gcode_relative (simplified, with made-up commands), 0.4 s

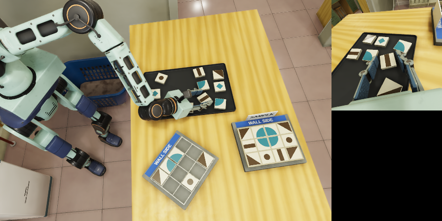R 669 300 33, 43 71 -56, 86 -51 0, 55. Base. Camera 794 -154 880, -26 36 -90, 90 43 -9

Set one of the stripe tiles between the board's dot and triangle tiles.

G91 G1 X0.0 Y0.0 Z0.0 A0.0 B0.0 C0.0 S37.1
